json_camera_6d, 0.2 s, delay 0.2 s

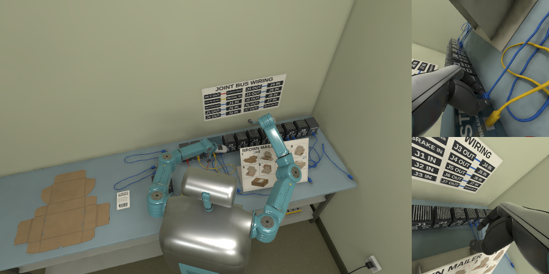R 353 -33 1491, 2 62 78, 57 -65 50, 14, tips 14 27 124, 16 68 125, 6 44 74. L 102 113 1765, -2 34 94, -98 20 -10, 3, tips 16 -34 124, 16 -57 125, 7 -45 63. Base. Camera 1492, -5 -63 -78
{"right": {"position": [0.353, -0.033, 1.491], "rotation": [-0.824, -0.433, 0.365, 0.566, -0.654, 0.501], "gripper": 0.014, "thumb": [0.014, 0.027, 0.124], "index": [0.016, 0.068, 0.125], "middle": [0.006, 0.044, 0.074]}, "left": {"position": [0.102, 0.113, 1.765], "rotation": [0.221, 0.919, -0.327, -0.975, 0.200, -0.097], "gripper": 0.003, "thumb": [0.016, -0.034, 0.124], "index": [0.016, -0.057, 0.125], "middle": [0.007, -0.045, 0.063]}, "base": [0.000, 0.000, 0.000]}

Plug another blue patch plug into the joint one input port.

{"right": {"position": [0.353, -0.033, 1.492], "rotation": [-0.824, -0.433, 0.365, 0.566, -0.654, 0.501], "gripper": 0.014, "thumb": [0.014, 0.026, 0.124], "index": [0.016, 0.068, 0.125], "middle": [0.006, 0.043, 0.074]}, "left": {"position": [0.102, 0.113, 1.766], "rotation": [0.220, 0.919, -0.327, -0.975, 0.199, -0.097], "gripper": 0.007, "thumb": [0.016, -0.030, 0.124], "index": [0.016, -0.061, 0.126], "middle": [0.007, -0.045, 0.063]}, "base": [0.000, 0.000, 0.000]}
